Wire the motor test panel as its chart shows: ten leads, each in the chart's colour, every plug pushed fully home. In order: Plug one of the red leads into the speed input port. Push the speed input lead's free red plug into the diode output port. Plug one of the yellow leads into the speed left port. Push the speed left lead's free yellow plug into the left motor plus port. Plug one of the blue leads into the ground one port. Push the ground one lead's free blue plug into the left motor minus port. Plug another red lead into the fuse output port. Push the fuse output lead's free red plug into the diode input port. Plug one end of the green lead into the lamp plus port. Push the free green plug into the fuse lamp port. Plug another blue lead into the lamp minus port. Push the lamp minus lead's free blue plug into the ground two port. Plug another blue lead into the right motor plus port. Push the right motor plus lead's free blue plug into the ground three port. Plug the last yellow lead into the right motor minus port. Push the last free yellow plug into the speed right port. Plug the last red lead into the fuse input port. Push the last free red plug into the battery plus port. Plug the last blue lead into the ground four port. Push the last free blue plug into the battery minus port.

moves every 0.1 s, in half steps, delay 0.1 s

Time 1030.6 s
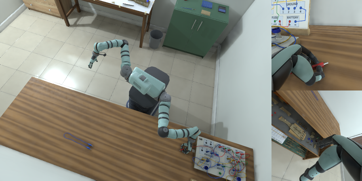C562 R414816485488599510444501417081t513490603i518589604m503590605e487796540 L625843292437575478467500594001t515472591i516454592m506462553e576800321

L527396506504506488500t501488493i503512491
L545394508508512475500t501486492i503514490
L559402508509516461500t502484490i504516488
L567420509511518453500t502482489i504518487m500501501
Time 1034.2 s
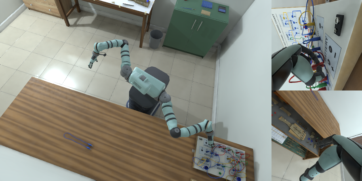C562 R414816485488599509444501417081t513490603i518589604m503590605e487796540 L692833303569567472529511595002t515473590i517454592m506461552e601802321

L495502503
L493502505t503488494i501512491m500501501
L493504505t503485493i501514490
Lt504483491i503516488
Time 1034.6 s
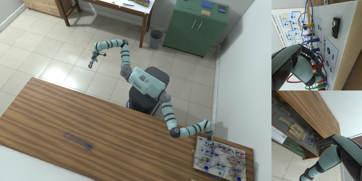C562 R414816485488599509444501417081t513490603i518589604m503590605e487796540 L691834303569566472529511595002t514473590i516454592m506462552e601802320

Lt504481489i504518486
Lt504479487i504519484
Lt505477485i506520482
Lt505477486
hold
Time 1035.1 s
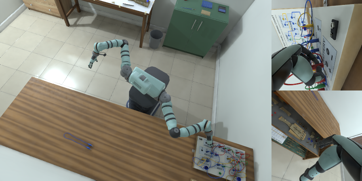C562 R414816485488599509444501417081t513490603i518589604m503590605e487796540 L690834304569567472529511595002t514473590i516454592m506462553e600802320

hold
L502506498
L504510499
L504514499
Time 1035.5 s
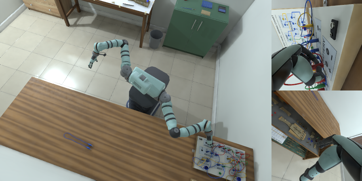C562 R414816486488599509444501417081t513490603i518589604m503590605e487796540 L690834304569567472529511595002t514473591i515454592m506462553e600802320

L504516501
L504518501
L506522501
L508520501
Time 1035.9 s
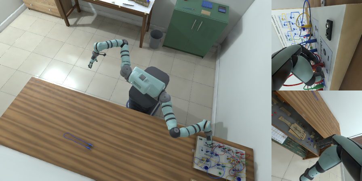C562 R413817486488599509444501417081t513490603i518589604m503590605e487796540 L690836304569566471529511595002t514472590i515454592m506462553e601803320

L508518503t504478486
L506518499
hold
L506510497
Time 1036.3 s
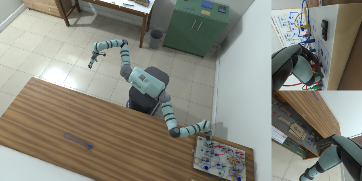C562 R413817486489599509444501417081t513490603i518589604m503590605e487796540 L690837304569566471529511595001t512471589i515452593m506462553e601803320

L505506497
hold
L504506499
hold
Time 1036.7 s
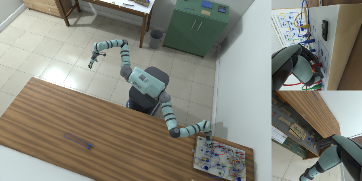C562 R413816486488599509444501417081t513490603i518589604m503590605e487796540 L690837304569566472529511595001t512471589i515452593m506462553e601803320

hold
L504502501t503489494i503513492
L502500500t500499500i500501500
Lt500501500i500499500
Lt500502500i500498500
Lt500502500i500497500
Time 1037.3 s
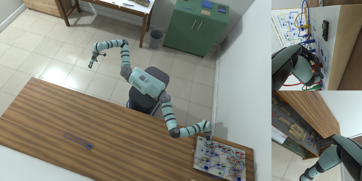C562 R414816485488599509444501417081t513490603i518589604m503590605e487796540 L690837304569567472529511595002t512472589i515452593m506462553e600803320

L502496502t500503500i500497500
L491480507t500509500i498490499m500501504
L479460509t501507501i499492499m500501506
L466438509506506497500t502503501m500501506
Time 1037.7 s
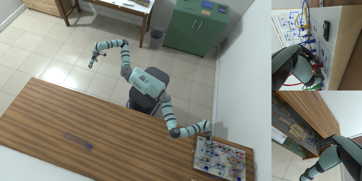C562 R414816485488599509444501417081t513490603i518589604m503590605e487796540 L690836304569567472529511595008t512476589i515447593m506463553e600803320

L458426510515514494500m500500505
L458432508524524489500m500500504e475464505
L463444503530534486500e481456507
L468456500534538487500e489462509
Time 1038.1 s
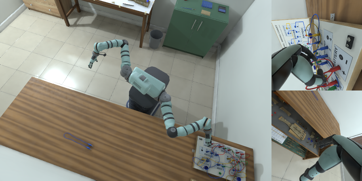C562 R414816485488599510444501417081t513490603i518589604m503590605e487796540 L681822306569566472539499592014t514480590i514442592m506464561e594797321

L472462498536538487500
L474468496536538487500
L476472497536538487500
L478476495534538487500
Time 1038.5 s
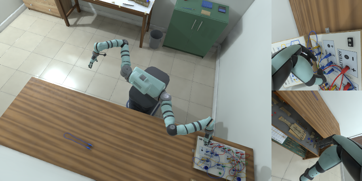C562 R414816485488599509444501417081t513490603i518589604m503590605e487795541 L674814305568567470562470573014t514479590i514442592m506464562e591788323

L479480493534538489500
L481484493536538489500
L481486493536538489500
L483488492534538491500
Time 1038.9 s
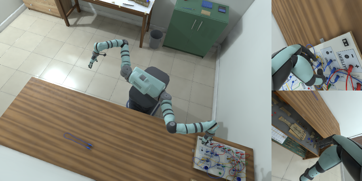C562 R414816485488599509444501417081t513490603i518589604m503590605e487795541 L669810304565569469575448541014t514479590i514442592m506464562e589780325

L485490492531536492500
L489494494527528494500
L493496495519518495500
L496498497508508497500
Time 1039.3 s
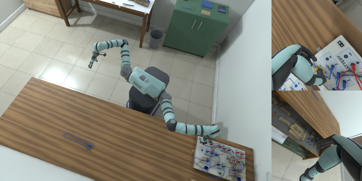C562 R414816485488599509444501417081t513490603i518589604m503590605e487795541 L665808302562572469577437506014t514479590i514442592m506464562e588776328

L500498500502502500500
hold
hold
hold
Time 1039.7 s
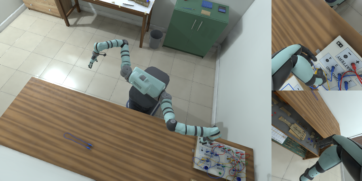C562 R414816485488599509444501417081t513490603i518589604m503590605e487795541 L665808301561573469577436500014t514479590i514442592m506464562e588776328

B503494496
B508484489
B513474482
B518464475
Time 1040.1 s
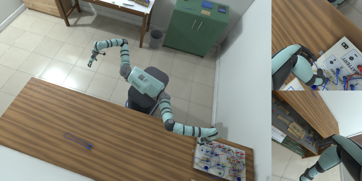C562 R410815489488599510442501418081t513490603i518589604m503590605e485795542 L657809299560573468577436499014t514479590i514442592m506464562e582776328

B522456469
B524450465
B526445462
B527444461
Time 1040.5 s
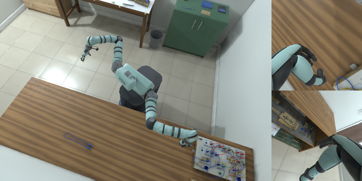C562 R390816508489599511434501425081t513490603i518589604m503590605e472796552 L617808294557573462576436491014t514479590i514442592m506464562e549776330

B526445461
B525448463
B523454468
B519462473
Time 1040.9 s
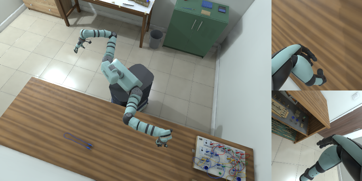C562 R370817532491599512426501433081t513490603i518589604m503590605e457796566 L570808293552573456574436482014t514479590i514442592m506464562e507776336

B514471479
L508502499 B509481487
B504491494
B505494495
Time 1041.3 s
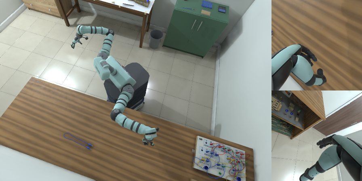C562 R362817544492599512422501437081t513490603i518589604m503590605e449796575 L548808295550573453573436478014t514479590i514442592m506464562e484776342

B511489490
B519480483
B526471476
B532463470
